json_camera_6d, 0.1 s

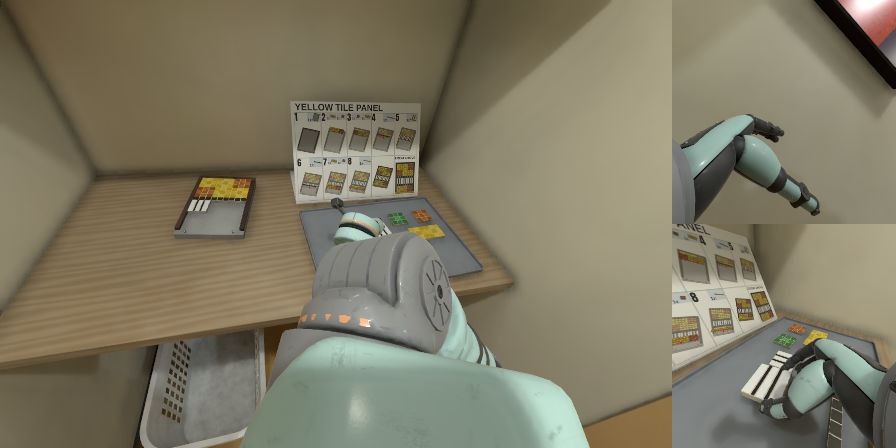R 63 15 740, -34 16 93, 90 -22 37, 29, tips 13 10 104, 13 67 105, 6 36 55. L -397 479 29, -62 -67 40, 68 -21 71, 81, tips 13 10 103, 18 -89 104, 3 -89 105. Base. Head -78 41. Camera 1401, 10 -74 -67
{"right": {"position": [0.063, 0.015, 0.740], "rotation": [-0.266, -0.962, 0.066, 0.901, -0.223, 0.372], "gripper": 0.029, "thumb": [0.013, 0.010, 0.104], "index": [0.013, 0.067, 0.105], "middle": [0.006, 0.036, 0.055]}, "left": {"position": [-0.397, 0.479, 0.029], "rotation": [0.393, -0.708, -0.587, 0.676, -0.210, 0.706], "gripper": 0.081, "thumb": [0.013, 0.010, 0.103], "index": [0.018, -0.089, 0.104], "middle": [0.003, -0.089, 0.105]}, "base": [0.000, 0.000, 0.000], "head": [-1.360, 0.715]}

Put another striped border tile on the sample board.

{"right": {"position": [0.017, -0.001, 0.738], "rotation": [-0.368, -0.930, 0.011, 0.825, -0.321, 0.466], "gripper": 0.014, "thumb": [0.014, 0.025, 0.102], "index": [0.014, 0.052, 0.103], "middle": [0.006, 0.036, 0.054]}, "left": {"position": [-0.397, 0.479, 0.029], "rotation": [0.392, -0.708, -0.587, 0.677, -0.210, 0.706], "gripper": 0.081, "thumb": [0.013, 0.010, 0.103], "index": [0.018, -0.089, 0.104], "middle": [0.003, -0.089, 0.105]}, "base": [0.000, 0.000, 0.000], "head": [-1.359, 0.716]}
